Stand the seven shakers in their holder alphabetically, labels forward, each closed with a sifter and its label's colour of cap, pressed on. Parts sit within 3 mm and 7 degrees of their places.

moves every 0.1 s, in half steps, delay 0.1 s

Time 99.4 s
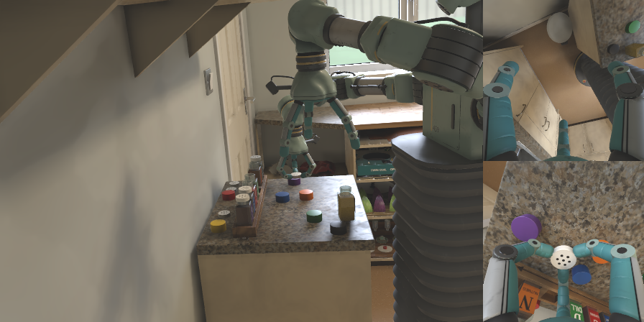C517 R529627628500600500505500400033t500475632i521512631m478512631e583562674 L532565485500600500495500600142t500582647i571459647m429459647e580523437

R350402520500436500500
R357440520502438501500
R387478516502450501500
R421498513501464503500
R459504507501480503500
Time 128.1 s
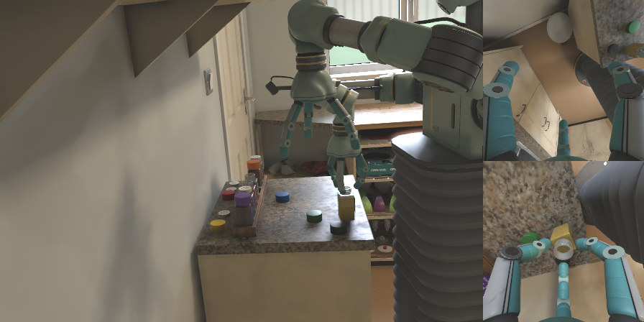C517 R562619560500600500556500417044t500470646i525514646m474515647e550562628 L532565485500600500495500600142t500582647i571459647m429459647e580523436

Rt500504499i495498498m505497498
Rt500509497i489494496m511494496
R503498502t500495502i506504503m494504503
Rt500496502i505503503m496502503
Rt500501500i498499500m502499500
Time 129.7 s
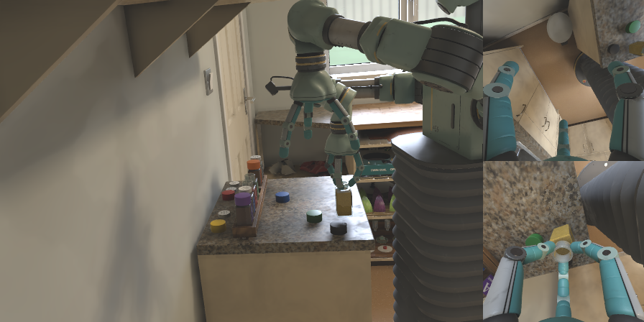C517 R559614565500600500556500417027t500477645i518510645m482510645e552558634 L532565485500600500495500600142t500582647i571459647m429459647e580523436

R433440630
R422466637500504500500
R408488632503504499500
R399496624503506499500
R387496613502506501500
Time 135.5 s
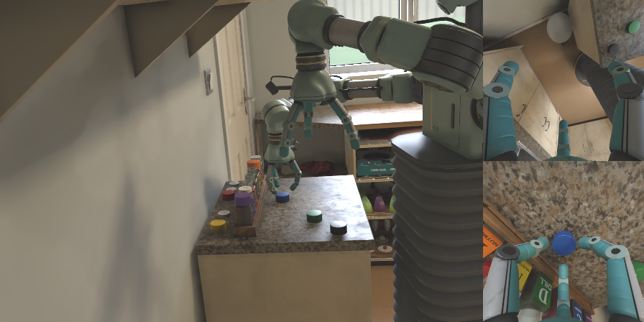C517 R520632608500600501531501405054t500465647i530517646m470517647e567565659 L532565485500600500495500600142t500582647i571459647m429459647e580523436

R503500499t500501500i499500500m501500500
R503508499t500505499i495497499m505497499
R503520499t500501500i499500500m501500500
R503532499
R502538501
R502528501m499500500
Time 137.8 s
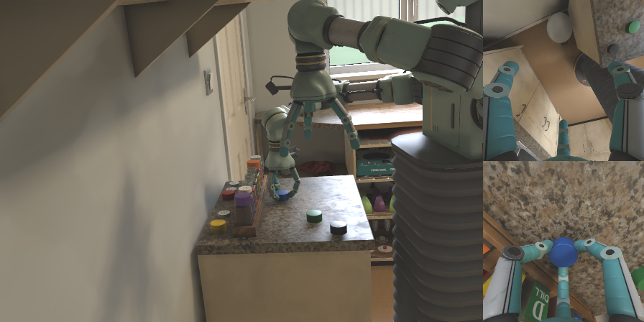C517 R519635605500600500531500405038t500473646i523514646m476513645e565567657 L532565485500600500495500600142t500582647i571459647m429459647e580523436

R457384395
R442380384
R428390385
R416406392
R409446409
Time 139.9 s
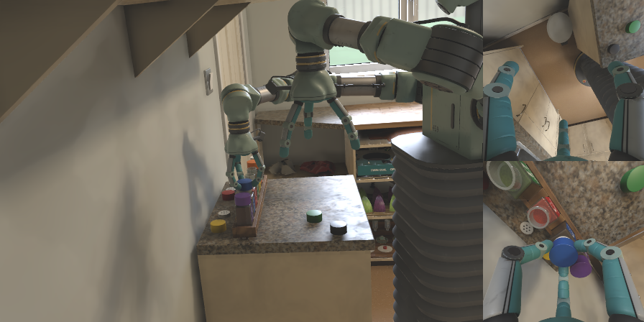C517 R491613569500600500531500405038t500473646i523514646m476514645e547554613 L532565485500600500495500600142t500582647i571459647m429459647e580523436

R503512502
R503512502
R503512502
R503512502
R502512501
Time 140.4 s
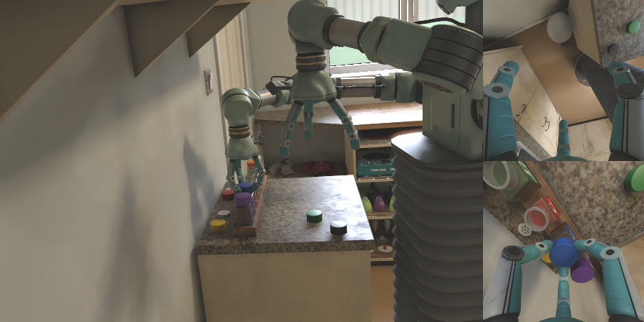C517 R491616569500600500530500405038t500473646i523514646m476514645e547556614 L532565485500600500495500600142t500582647i571459647m429459647e580523436

R502512501
R502512501
R503516502
R503520502
R503524502i470480480
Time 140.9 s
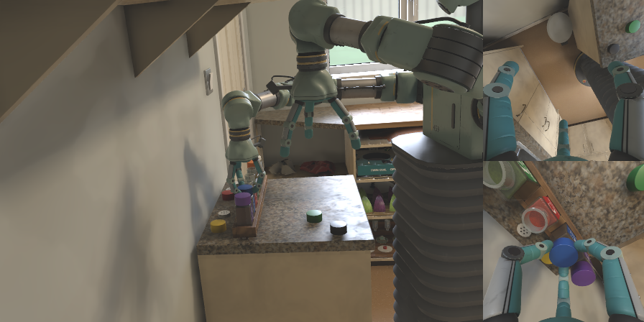C517 R491617569500600500530500405038t500474646i523514646m477514645e547557613 L532565485500600500495500600142t500582647i571459647m429459647e580523436

R503530502
R503532502i469482481m530482482
R501500503500500500500
R502498501
hold
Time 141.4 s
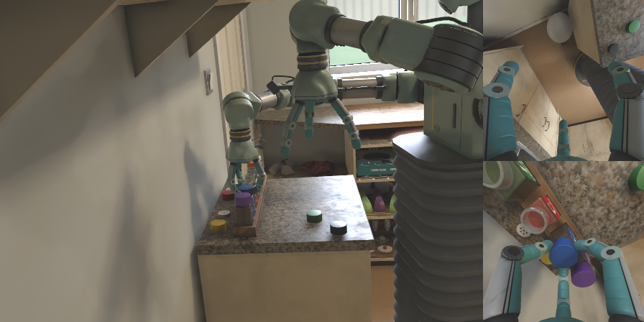C517 R491617569499600500530500405038t500473646i523514645m477513645e547557613 L532565485500600500495500600142t500582647i571459647m429459647e580523437

hold
hold
hold
R503496502
hold
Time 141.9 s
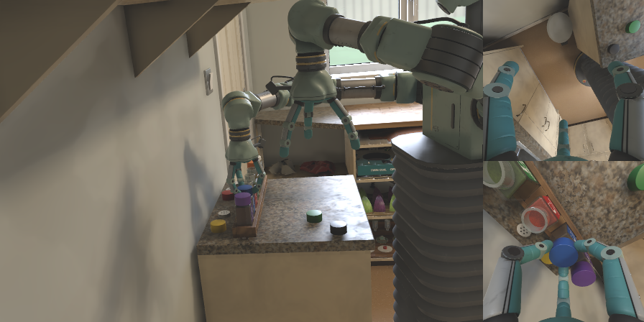C517 R491617569499600500530500405038t500473646i523514645m477513645e547557614 L532565485500600500495500600142t500582647i571459647m429459647e580523436

hold
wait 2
R504498500t500513495i483490493m516491493
R504500500t500499500i499500500m501500500
Rt500499500i501501500m499501500
Rt500498500i502501500m498501500
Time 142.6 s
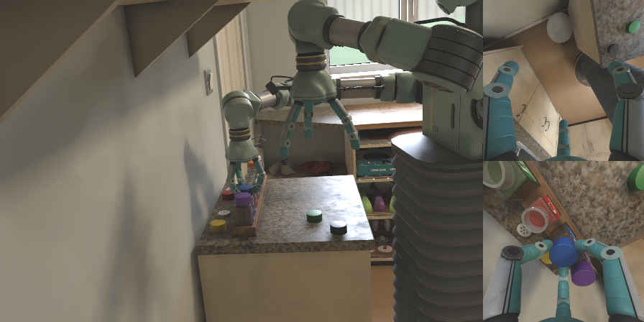C517 R491617569499600500530500405042t500471646i524515646m475514646e547557614 L532565485500600500495500600142t500582647i571459647m429459647e580523436

Rt500497500i503502500m498502500
R503500502t500497500m498502500
Rm498501500
Rt500498500i503501500m498501500
Rt500498500m498501500
hold
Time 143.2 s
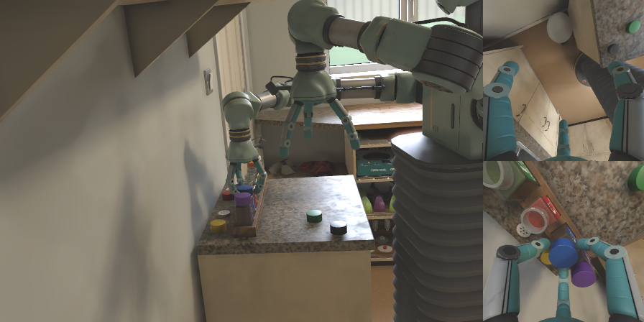C517 R491618569499600500530500405051t500466646i529517646m471517646e547557614 L532565485500600500495500600142t500582647i571459647m429459647e580523436

Rm498501501
Rt500499501i501501501
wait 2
R504486500
R504466500
R513448498
R527438490
R553454480
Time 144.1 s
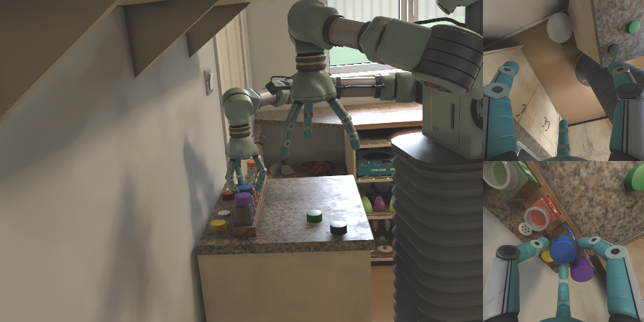C517 R492612569499600500530500405054t500465647i530518647m469518647e547553615 L532565485500600500495500600142t500582647i571459647m429459647e580523436

R581484463
R607518453501500498500
R625544443
R633556440
R637560438
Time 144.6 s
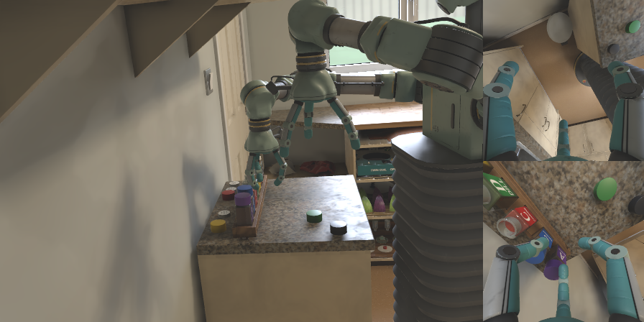C517 R511613560499600500530501405054t500465647i530518647m469518647e548555620 L532565485500600500495500600142t500582647i571459647m429459647e580523436

R638560436
R640560437
R634560439
R624558444
R602548455
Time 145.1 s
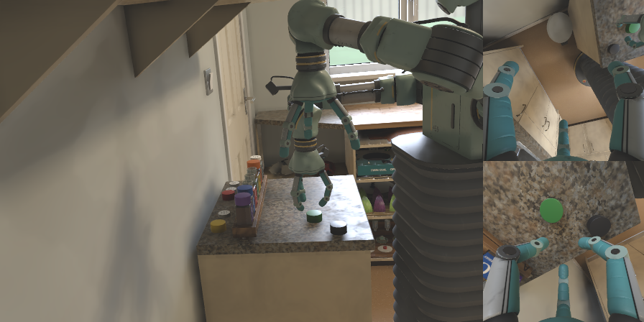C517 R539626547499600500530500405054t500465647i530518647m469518647e547567616 L532565485500600500495500600142t500582647i571459647m429459647e580523436

R576536468
R546520480
R523510492
hold
hold
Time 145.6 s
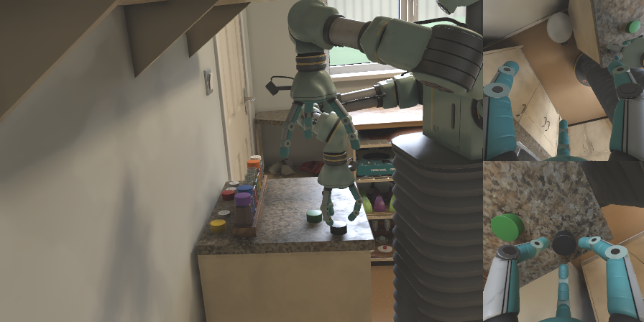C517 R552633541500600500530500405054t500465647i530518647m469518647e547573611 L532565485500600500495500600142t500582647i571459647m429459647e580523436

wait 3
R501496503
hold
hold
R501508503t500501500i499499500m501499500
R501520503
R501532503
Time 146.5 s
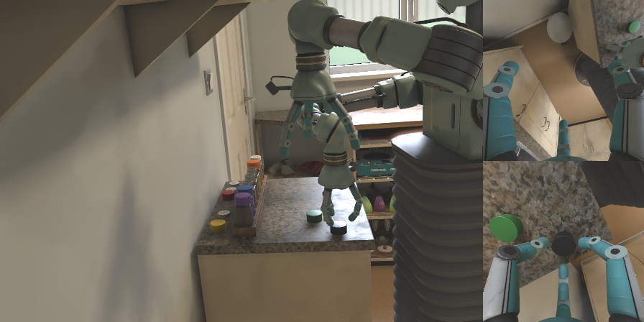C517 R552634541500600500530500405053t500466647i530517647m470517647e547573611 L532565485500600500495500600142t500582647i571459647m429459647e580523436

R501536503
R503526502m501500500
R503514502499498502500
hold
hold
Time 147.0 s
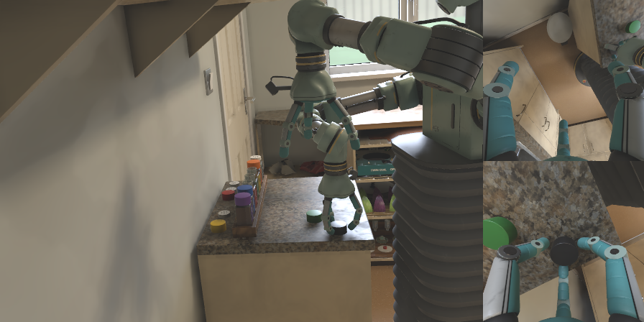C517 R552639541500600500531500405052t500466647i529517647m471517647e548577611 L532565485500600500495500600142t500582647i571459647m429459647e580523436

R503498502500500500500
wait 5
Rt500506500i495497500m504497500
hold
Rt500506500i495497500m505497500
Rt500506500i495497500m505497500
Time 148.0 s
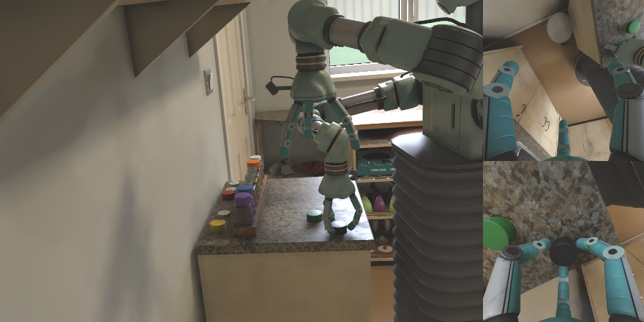C517 R552639541500600500531500405043t500471647i526515647m474515647e548577611 L532565485500600500495500600142t500582647i571459647m429459647e580523436

Rt500506498i493496498m506497498
Rt500515493i481489490m519489491
Rt500524488i470482481m530483482
Rt500526487i468481479m532482480
R499486509m532482480
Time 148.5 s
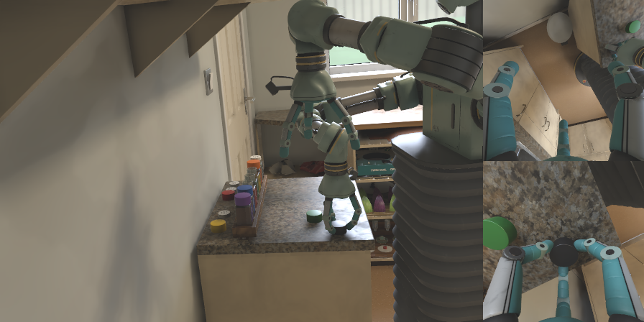C517 R552639541500600500531500405038t500474646i523514646m476514646e548577611 L532565485500600500495500600142t500582647i571459647m429459647e580523436

R494466522500502500500i468482480
R483436546500506500500m532482480
R469408574500508500500
R456386601500510500500
R448376623500510500500
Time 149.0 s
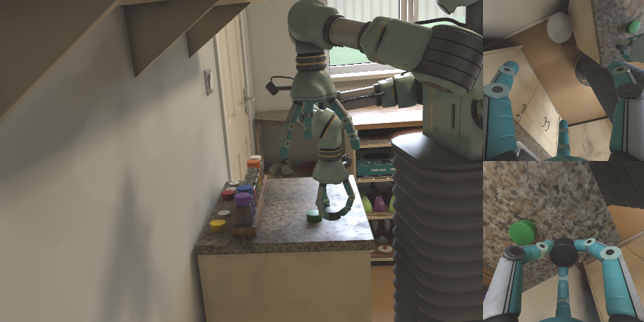C517 R547626552500600500527500404038t500474646i523514646m476513646e548567622 L532565485500600500495500600142t500582647i571459647m429459647e580523436

R443380631500512500500
R442392637500512500500
R439418638500514500500
R438450640500514500500
R438478640501514498500
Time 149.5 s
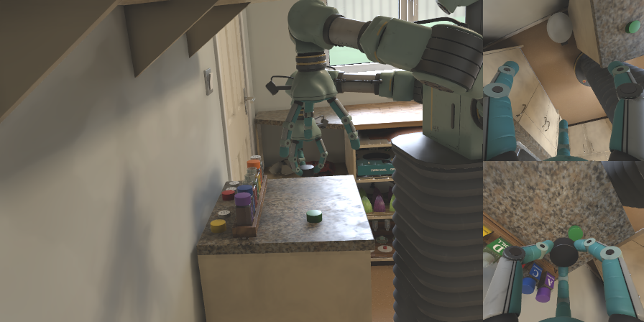C517 R534606580499600499518499402038t500474646i523514646m476513646e558552646 L532565485500600500495500600142t500582647i571459647m429459647e580523436

R440494641501512498500
R438498640500512500500
R438498640502512501500
R438498640502514501500
R438498640502514501500
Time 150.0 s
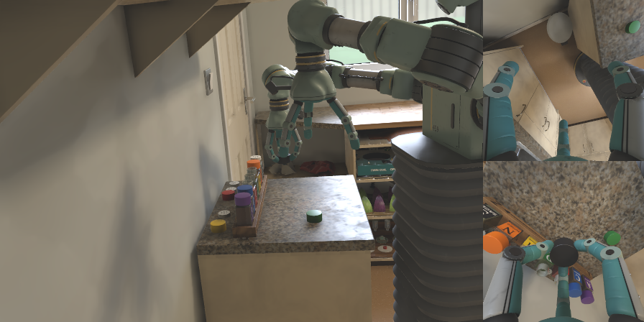C517 R520605609501600499509499400038t500474646i523514646m476513646e569551660 L532565485500600500495500600142t500582647i571459647m429459647e580523436

R438500640502514501500
R438504640502512501500m533483480
R441510635502512501500
R445520628501512503500
R454524605501510503500
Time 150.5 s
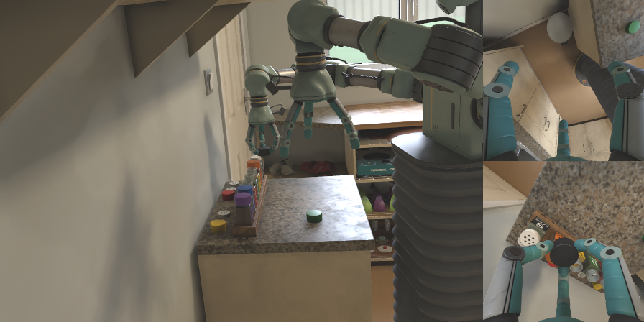C517 R506607638501600499500499400038t500475646i523514646m476514646e572551664 L532565485500600500495500600142t500582647i571459647m429459647e580523436

R468522576502508501500
R482514543
R494504519
hold
hold
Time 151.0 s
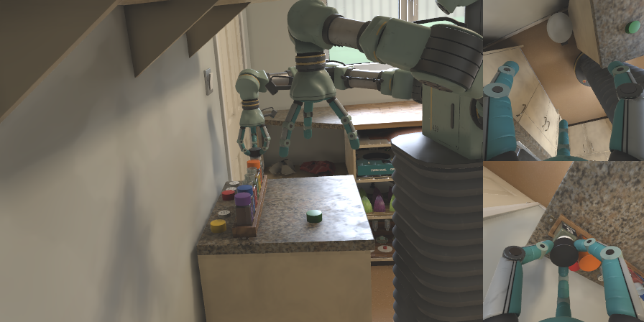C517 R501610649500600500496500400038t500475646i523514646m476514646e571553663 L532565485500600500495500600142t500582647i571459647m429459647e580523436

hold
hold
hold
R502496497
R501496494
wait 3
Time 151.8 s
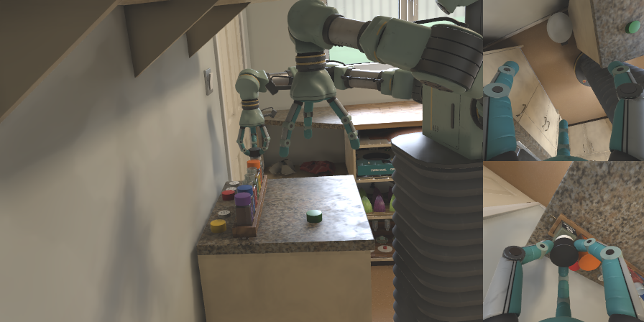C517 R501610649500600500496500400038t500475646i523514646m476514646e571553663 L532565485500600500495500600142t500582647i571459647m429459647e580523436

hold
R504498498
R505500499
R505504499
R504508500
R503510499i467483480m533483479
R503512499
R503512499
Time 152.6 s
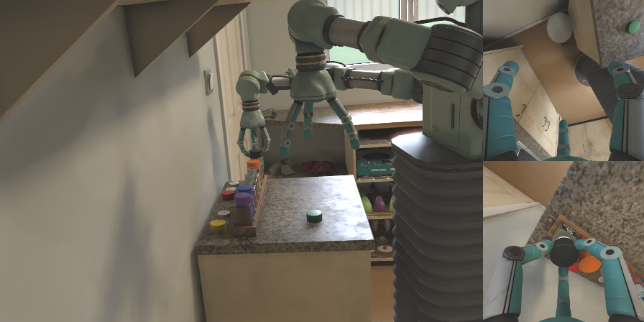C517 R501612649500600500496500400038t500475646i523514646m476514646e571554663 L532565485500600500495500600142t500582647i571459647m429459647e580523436

R504512498
R504510498
R504510498
R503512499
R503512499
